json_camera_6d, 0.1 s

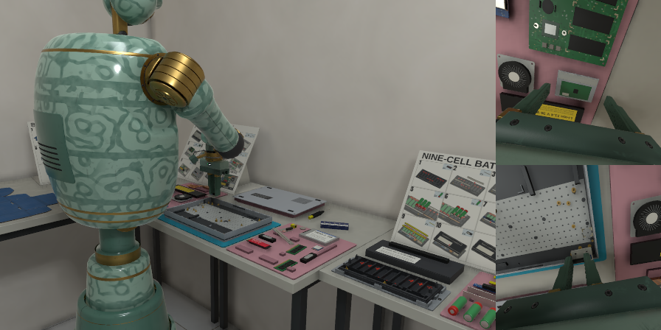R -123 98 1550, 0 98 21, -73 -15 67, 21. L -348 70 1709, -1 97 23, -71 -17 68, 101. Base. Camera 506, 1 -97 -22
{"right": {"position": [-0.123, 0.098, 1.550], "rotation": [-0.683, 0.155, -0.713, -0.730, -0.149, 0.667], "gripper": 0.021}, "left": {"position": [-0.348, 0.070, 1.709], "rotation": [-0.702, 0.158, -0.694, -0.712, -0.166, 0.682], "gripper": 0.101}, "base": [0.000, 0.000, 0.000]}

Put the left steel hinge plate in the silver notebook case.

{"right": {"position": [-0.125, 0.108, 1.560], "rotation": [-0.699, 0.159, -0.697, -0.715, -0.157, 0.681], "gripper": 0.000}, "left": {"position": [-0.348, 0.070, 1.709], "rotation": [-0.702, 0.158, -0.694, -0.712, -0.166, 0.682], "gripper": 0.101}, "base": [0.000, 0.000, 0.000]}
